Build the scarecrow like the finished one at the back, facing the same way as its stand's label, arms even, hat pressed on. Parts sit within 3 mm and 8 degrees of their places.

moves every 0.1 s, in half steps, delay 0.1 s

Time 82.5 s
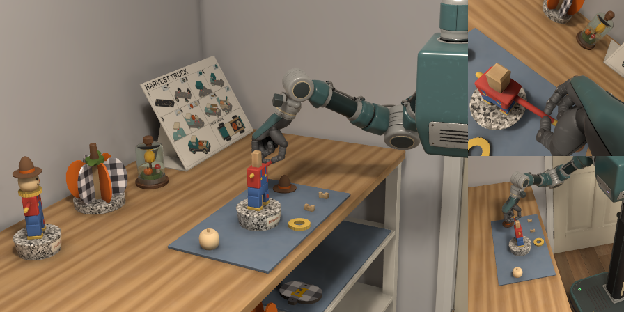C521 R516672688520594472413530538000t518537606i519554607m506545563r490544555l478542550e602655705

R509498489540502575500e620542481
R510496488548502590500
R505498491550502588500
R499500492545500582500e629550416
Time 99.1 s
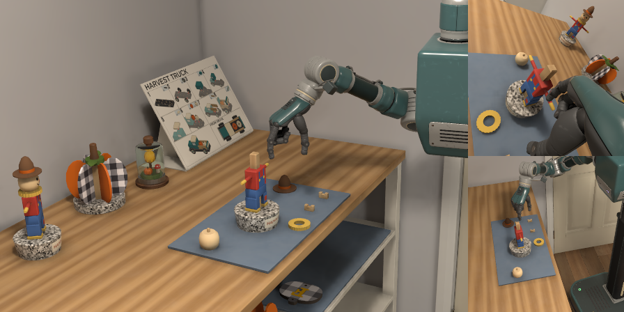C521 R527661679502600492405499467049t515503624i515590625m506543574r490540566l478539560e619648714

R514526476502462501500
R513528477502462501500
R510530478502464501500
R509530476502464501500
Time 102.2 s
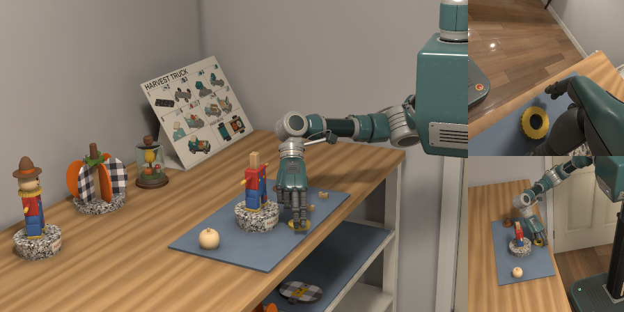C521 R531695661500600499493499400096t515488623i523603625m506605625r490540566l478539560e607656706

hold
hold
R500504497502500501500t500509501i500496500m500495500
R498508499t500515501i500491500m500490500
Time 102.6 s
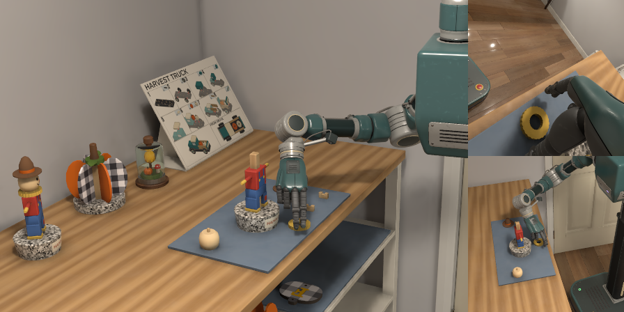C521 R531695661500600500493500400096t515490624i523602626m506605625r490540566l478539560e607656706

R500512497i500490500m500488500
R500512497t500505500m500490500
R501514498t500502500i501499499m500495500
R501514498t500505500m500499500
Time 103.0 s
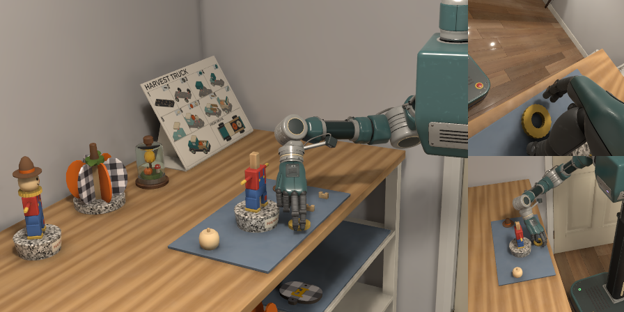C521 R531698662500600500493500400076t515502624i523592626m506592625r490540566l478539560e607656705

R501512498t500511500i500498500m500499500r500500499l501500499
R500510497t500505500i500495500m500495500r500500501l501500500
Rt500505500i500490500m500489500
Rt500504500i500488500m500488500r500500501
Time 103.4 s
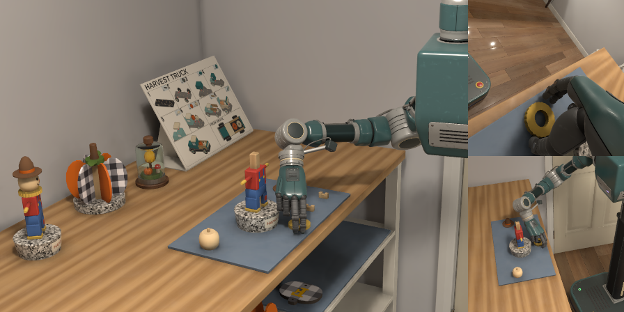C521 R531700661500600500493500400063t515509624i524587625m506588625r490540566l479539560e607657704

Ri500495500m500494500
Rt500504500i500495500m500495500
Rt500504500m500496500
Rt499500500i500499500m500499500
Rt500506500i500498500m500498500r500500499l500500499
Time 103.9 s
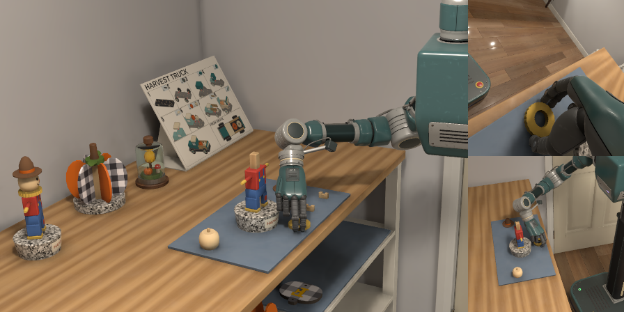C521 R531700661500600500493500400053t515512624i524579625m506580625r490540566l479539560e607657704

Rt500512499i499495499m500496499r500500497l500500497
Rt501515498i499493499m500494498
Rr500500497l501500497
Rt501516498i499491499m500494499r500500497l501501497
R501498496r500500497
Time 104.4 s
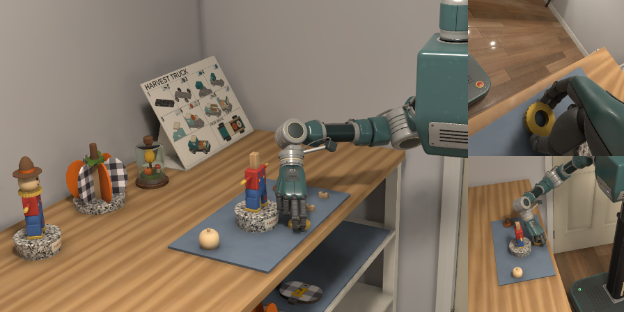C521 R531700662500600500493500400049t515514624i524578625m506578625r490540563l479539556e607657704

R501484496r500500497l500500498
R501466498r500500497l500500498
R500444500
R498426499t501514498r500501498l500501498
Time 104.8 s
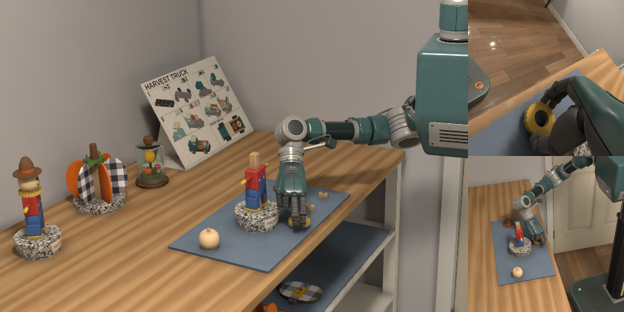C521 R531695662500600500493500400049t515514624i523578625m506578625r490540559l479540553e606655706

R494410498t501513498i500492499m500495499r500501498
R490402500501502498500
R485398503r499501499l500501499
R479398504t500512499
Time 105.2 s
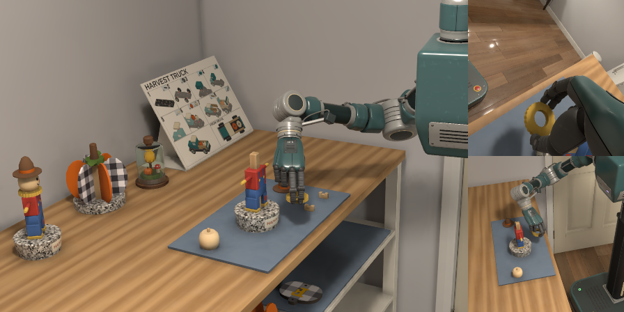C521 R529676662500600500492500400049t515514624i524578625m506578625r490541557l479540552e600649709

R468400505500502500500i499493499m500496499r500501499l500501499
R459406506t500511499r500502499
R444416509500502500500t501512499
R432430512
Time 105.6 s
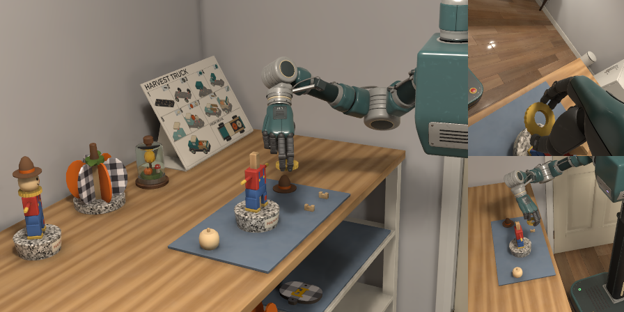C521 R522655664500600500491500400049t515514624i524578625m506578625r490543556l478542551e587641709

R428454514
R433478513
R453500508
R475512503
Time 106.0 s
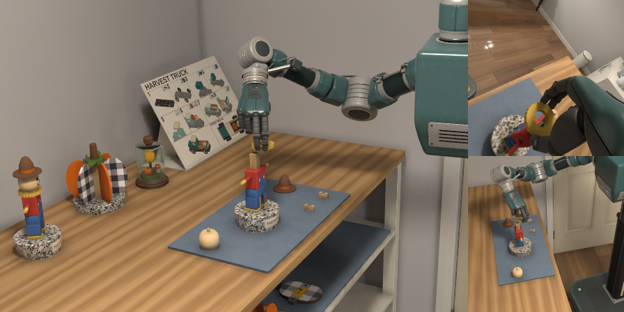C521 R507647667500600500491500400049t515514624i524578625m506578625r490543556l478542551e575635706

R492512501
R498504499
Rt502513499
hold
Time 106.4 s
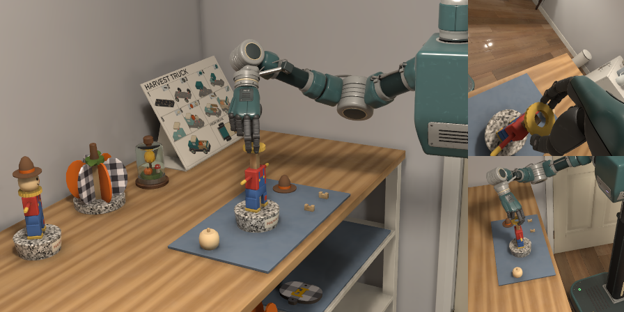C521 R505649668500600500491500400049t515514624i524578625m506578625r490543556l478542551e575635705

R501500496
R501508496501502498500
R504518495
R504522495
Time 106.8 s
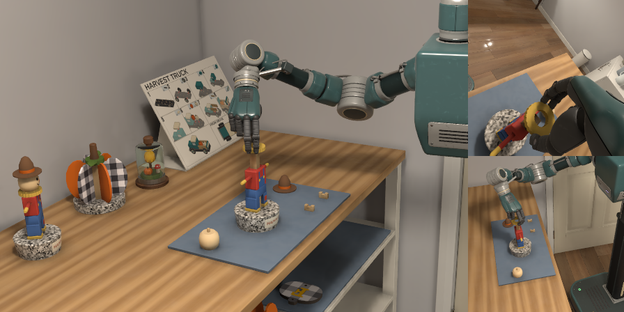C521 R504650667501600500490500400049t516514625i524578625m506578625r490543556l478542551e575636705

R503524497
R501532498
R503540497t500509499i499495500m500497500
R501536496t500503500i500498500m500499500
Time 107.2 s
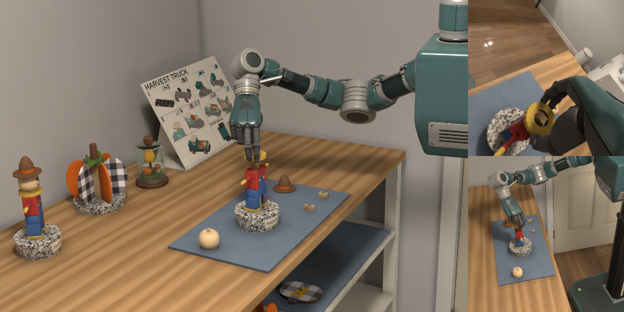C521 R505656667501600500490500401049t516514625i524578625m506578625r490543556l478542551e577639704

R501526496t500499500i500501500m500501500
R501512496t500499500i500501500
Rt500498500i500502500m500502500
Rt500498500i500502500m500503500
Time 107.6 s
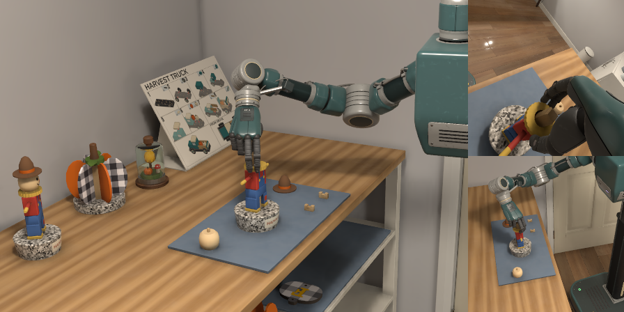C521 R505661667501600500490500401053t515512625i524580625m506579625r490543556l478542551e578640704

Rt500496500i500505500m500505500r500499501l500499501
Rr500500503
R501498498t500499500i500501500m500502500r500499504l501498505
R494492498t500496500i500505500m500506500r500497505l501499504
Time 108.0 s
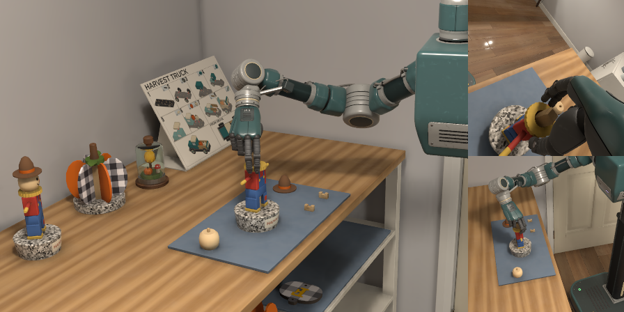C521 R505661667501600500490500401061t515509625i524584625m506584625r490543558l478541552e578640704

R481484498t500494500i500506500m500507500r500498506
R459482490502498501500i500506500l501499503
R437490480502496501500t500501500i500499500m500499500r500500504l500499504
R422506466500494500500
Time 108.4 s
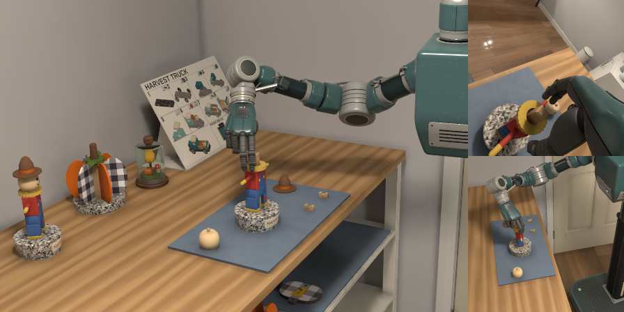C521 R498658666500600500491500400072t515503625i524590625m506590625r490540564l479539557e570636700

R419524453502490501500t499500500i500499500m500499500
R430540444502488501500t499499500i499500500m500499500
R442552435502488501500t500505500i499497500m500497500r500500499
R457562429500488503500t500502500i500498500m500498500r499500500
